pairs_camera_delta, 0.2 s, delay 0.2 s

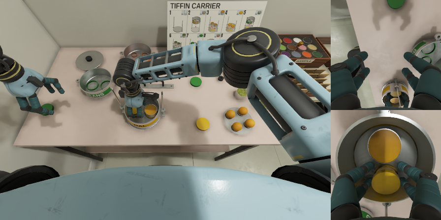R -115 -6 601, -1 45 89, -10 89 -45, 42, tips 19 -29 131, 19 29 131, -19 35 132, -19 -35 132. L -399 -33 481, 0 45 89, 9 -89 45, 67, tips 18 42 131, 19 -42 131, -19 -42 131, -19 42 131. Base. Head 0 63. Camera 575, 0 -45 -89

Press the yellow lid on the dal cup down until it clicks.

R: position x=+0 y=+1 z=+3 rotation rx=-0.1 ry=+0.2 rz=-0.1 grip=+26 thumb thumb_x=+0 thumb_y=-14 thumb_z=+0 index index_x=+0 index_y=+14 index_z=+0 middle middle_x=+0 middle_y=-2 middle_z=-1 ring ring_x=+0 ring_y=+2 ring_z=+0 | L: position x=+0 y=+0 z=+0 grip=+1 thumb thumb_x=+0 thumb_y=+0 thumb_z=+0 index index_x=+0 index_y=+0 index_z=+0 middle middle_x=+0 middle_y=+0 middle_z=+1 ring ring_x=+0 ring_y=+0 ring_z=+0 | base forward=+0 left=+0 turn_left=+0.0 | head pan=-0.1 tilt=-0.1
